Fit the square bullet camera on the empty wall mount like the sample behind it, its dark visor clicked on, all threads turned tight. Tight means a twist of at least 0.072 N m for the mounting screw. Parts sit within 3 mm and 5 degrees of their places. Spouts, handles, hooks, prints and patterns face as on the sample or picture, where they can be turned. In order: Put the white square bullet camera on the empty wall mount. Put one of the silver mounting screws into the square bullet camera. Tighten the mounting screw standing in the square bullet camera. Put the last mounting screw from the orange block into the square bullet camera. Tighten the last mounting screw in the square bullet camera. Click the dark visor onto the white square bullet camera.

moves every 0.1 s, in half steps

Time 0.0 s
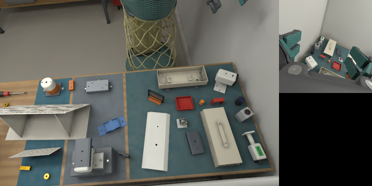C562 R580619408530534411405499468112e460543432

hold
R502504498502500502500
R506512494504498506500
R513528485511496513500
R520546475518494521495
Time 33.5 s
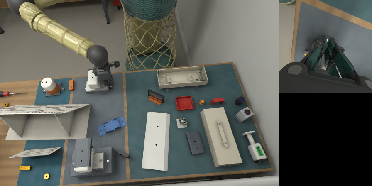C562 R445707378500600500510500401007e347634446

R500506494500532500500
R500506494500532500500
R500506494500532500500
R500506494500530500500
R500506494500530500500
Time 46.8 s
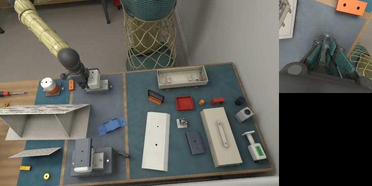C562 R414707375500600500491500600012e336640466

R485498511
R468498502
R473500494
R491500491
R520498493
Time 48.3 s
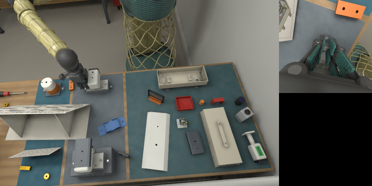C562 R412707374500600500492500600013e336640466

R515498513
R487498511
R468498502
R472498494
R489500489
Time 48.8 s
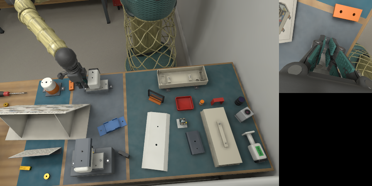C562 R410706374500600500492500600012e335641469

R515502491
R534500500
R531498508
R515498513
R487498511
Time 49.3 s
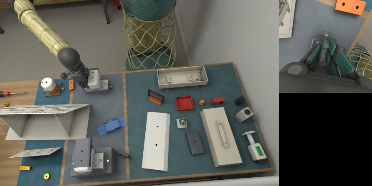C562 R414707375500600500492500600012e336639466

R468498502
R473498494
R489500489
R515502491
R534500500
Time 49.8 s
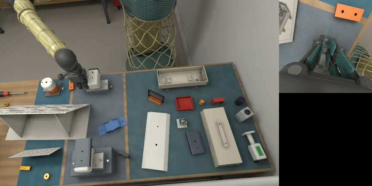C562 R412707374500600500492500600013e336640467

R531498508
R513498513
R487498511
R468498502
R473500494
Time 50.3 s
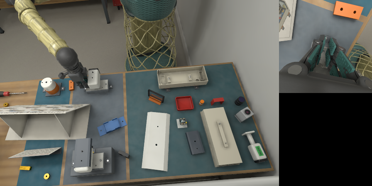C562 R411706375500600499492501600012e335640468

R489502489
R515502491
R536498499
R533498508
R515498513
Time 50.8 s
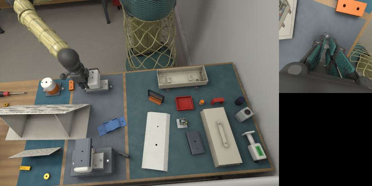C562 R414707375500600500492500600012e336639466

R487498511
R470498502
R473498494
R489500489
R513502491
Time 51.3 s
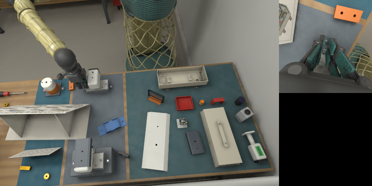C562 R410706374500600500492500600013e335640468

R534500500
R531500508
R515500513
R489498511
R470498502
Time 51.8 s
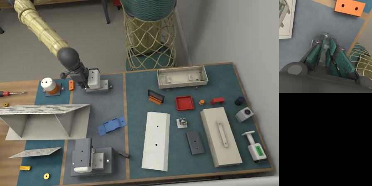C562 R413707375500600500492500600013e336640467

R472498494
R487500489
R515500491
R536498499
R533498508
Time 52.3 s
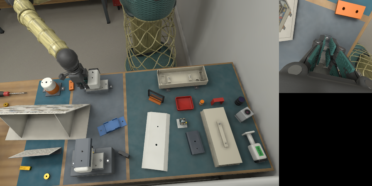C562 R413706374500600500492500600012e336639466

R515498513
R487498511
R468498502500500500503
R474500498
R490500495
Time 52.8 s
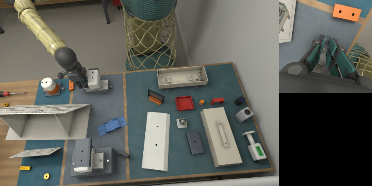C562 R410706375500600500491500600015e335640469

R504502496
R508500497
R508498501
hold
hold
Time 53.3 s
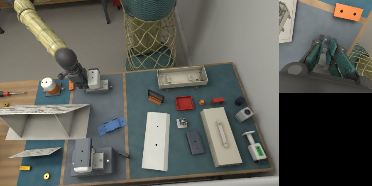C562 R411707374500600500491500600015e335640468

hold
R496498496500500500497
R493500492
R512500495
R530500502
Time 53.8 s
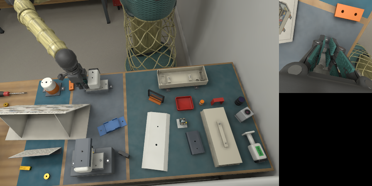C562 R412707374500600500491500600013e336640467

R529498508
R513498513
R487498509
R468498502
R472500494
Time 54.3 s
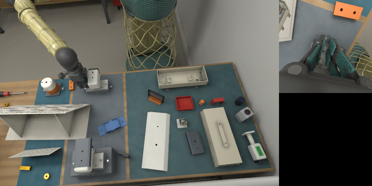C562 R411706375500600500491500600012e335640468

R491502491
R520500493
R536498499
R533498508
R515498513
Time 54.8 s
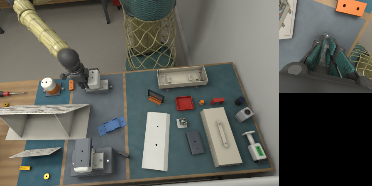C562 R414707375500600500491500600012e336639466

R487498511
R468498502
R472500494
R487500489
R515502491
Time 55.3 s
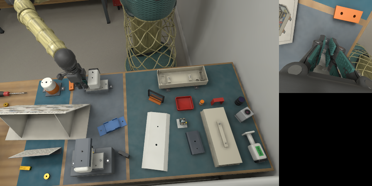C562 R410707374500600500491500600013e335640468

R536500499
R531498508
R513498513
R487498511
R470498502
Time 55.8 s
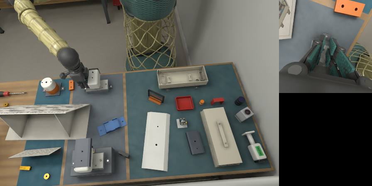C562 R413706375500600500491500600013e336639467

R473498494
R489500489
R515502491
R534500500
R531498508
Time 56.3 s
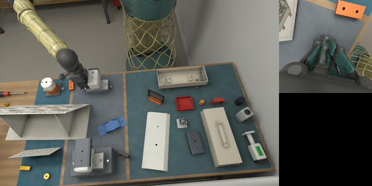C562 R413707374500600500491500600012e336639466

R513498513
R487498511
R470498502
R473498494
R489500489
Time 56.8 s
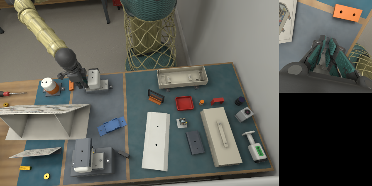C562 R410706374500600500491500600012e335640469

R515500491
R536500499
R531498508
R513498513
R487498511
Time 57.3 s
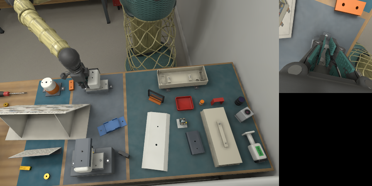C562 R414707375500600500491500600013e336639466

R470498502
R473498494
R489500489
R515502491
R534500500
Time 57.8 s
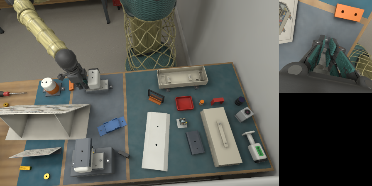C562 R412707374500600500491500600013e336639467

R531498508
R515498513
R487498511
R468498502
R472500494
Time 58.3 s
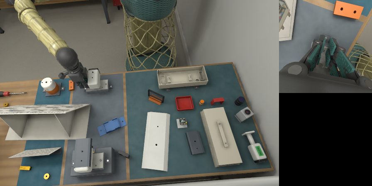C562 R411706375500600500491500600012e335640468

R487500489
R515502491e505498482
R536500499e508498477
R533498508
R517498513
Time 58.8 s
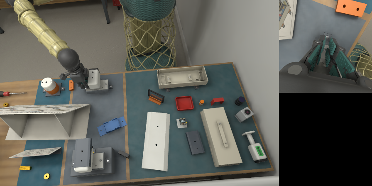C562 R414707374500600500491500600012e336640466

R489498511
R470498504
R473500494
R487500489
R511502491
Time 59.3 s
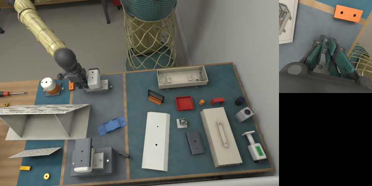C562 R410706374500600500491500600013e335641468

R532502500
R531498508
R515498513
R489498511
R470498502
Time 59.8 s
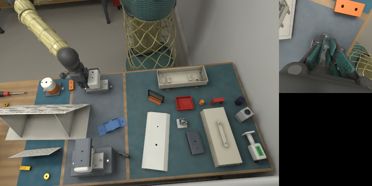C562 R413706375500600500491500600013e336640467

R473498494
R489500489
R513502491
R532500500
R531498508
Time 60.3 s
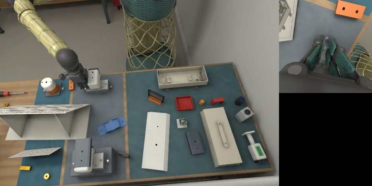C562 R413707374500600500491500600012e336640466

R515498513
R487498511
R468498502500500500503
R476498498
R492500495
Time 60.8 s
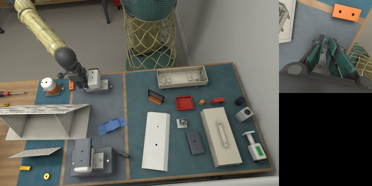C562 R411706375500600500491500600015e335641469

R504502494
R508500499
hold
R504498502
hold
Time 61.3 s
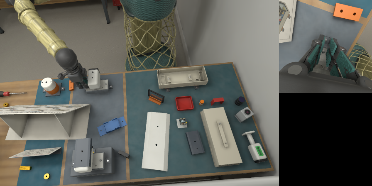C562 R411707374500600500491500600015e335640468

hold
R502500496500476500500
R503500492500452500500
R507498491500442500500
R508498493500446500500
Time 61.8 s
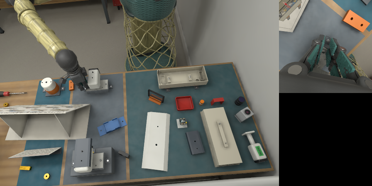C562 R412707373500600500459500591015e336640467

R504502496500466500500
R502506498500488500485
R500506500
hold
hold
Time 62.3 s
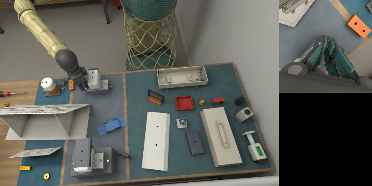C562 R412707372500600500450500586007e336639466

R500506500500502500500
R500506502500512500500
R498506504500524500500
R498506504500530502500
R498506506500532502500
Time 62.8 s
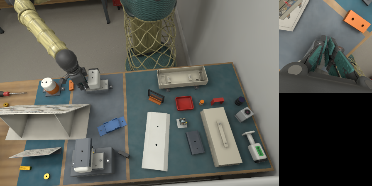C562 R412707373500600500464500593007e336640467

R498506506500532502500
R498506506500532500500
R500506506500532500500
R500506506500532502500
R500506506500530502500
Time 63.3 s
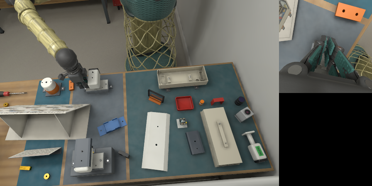C562 R411707374501600500488501599007e335640468

R500506506500530502500
R500506506500532502500
R500506506502532500500
R500506506502532500500
R501504508500532502500
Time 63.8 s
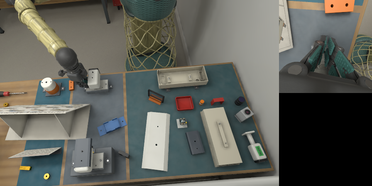C562 R412707376501600500518500598007e335641469

R501504508500532502500
R500506506502530502500
R500506506
R500506504502508500500
hold
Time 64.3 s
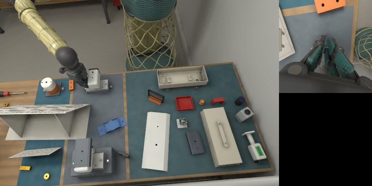C562 R412707376501600500534500594008e335641470

hold
R500502502
R500498502500500502510
R500496502500500502507
hold
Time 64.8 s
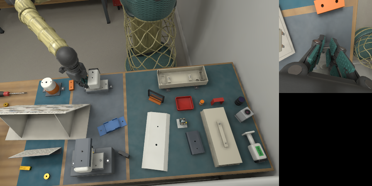C562 R411707376500600500534500594015e335641470

hold
hold
hold
R502488502
R502474500498496500503
R500450498492490499500
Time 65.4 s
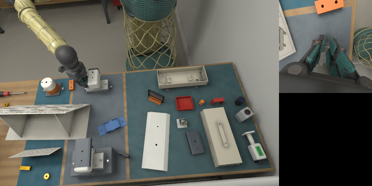C562 R412704376500600499533501594018e335641470

R502426494488486499506
R507404481482478499500
R517394463476470500506
R540400445472464502500
R563412433470462504506
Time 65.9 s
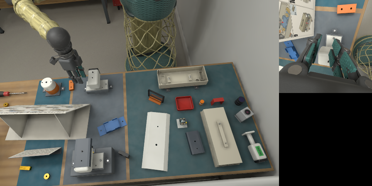C562 R415680369503598481510519598030e335639470

R583432428470462506500
R597450427471462508506
R605466428471462510500
R611478430471462512507
R613490432473464514500e552464420
